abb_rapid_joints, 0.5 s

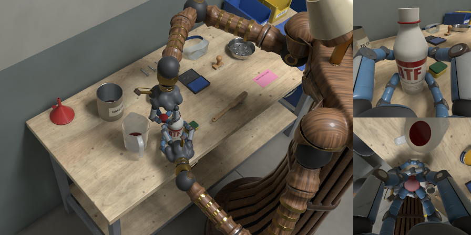R joints 27 94 -82 109 95 -96 -146, 597 -3 253, 1 0 -100, -66 -75 -1, 30, tips 0 -25 178, 25 0 178, 0 24 178, -25 0 178. L joints 79 34 -110 117 -84 42 -110, 542 -61 88, 19 -97 -14, -71 -24 67, 83, tips 0 53 178, 51 -9 177, 6 -50 177, -51 6 178. Torso joints 379. Camera 582 1082 1624, -2 -62 -78, -100 -6 7
T_ROB_R: MoveAbsJ [26.9,93.5,-82.2,109.3,95.1,-95.8,-145.8], vmax, fine, tool0;
T_ROB_R: g_MoveTo 30.2;
T_ROB_R: Set_thumb [0.0,-25.5,177.7];
T_ROB_R: Set_index [25.1,0.0,178.1];
T_ROB_R: Set_middle [0.5,24.4,177.9];
T_ROB_R: Set_ring [-24.9,-0.1,178.1];
T_ROB_L: MoveAbsJ [79.4,34.5,-110.0,117.1,-83.7,41.6,-110.2], vmax, fine, tool0;
T_ROB_L: g_MoveTo 83.3;
T_ROB_L: Set_thumb [0.0,53.2,178.2];
T_ROB_L: Set_index [50.9,-8.6,177.5];
T_ROB_L: Set_middle [5.9,-49.6,177.5];
T_ROB_L: Set_ring [-50.9,6.4,177.7];
Set_torso [378.8];

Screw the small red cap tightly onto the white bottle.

T_ROB_R: MoveAbsJ [35.2,91.8,-81.7,119.4,95.8,-96.4,-151.4], vmax, fine, tool0;
T_ROB_R: g_MoveTo 15.6;
T_ROB_R: Set_thumb [0.0,-4.8,165.8];
T_ROB_R: Set_index [-6.6,0.1,158.8];
T_ROB_R: Set_middle [0.1,-5.9,159.1];
T_ROB_R: Set_ring [6.1,1.4,159.1];
T_ROB_L: MoveAbsJ [79.3,34.5,-109.9,117.1,-83.7,41.6,-110.2], vmax, fine, tool0;
T_ROB_L: g_MoveTo 68.1;
T_ROB_L: Set_thumb [1.0,35.1,173.1];
T_ROB_L: Set_index [26.0,14.3,168.5];
T_ROB_L: Set_middle [-12.9,-26.6,168.4];
T_ROB_L: Set_ring [-27.7,-13.5,169.6];
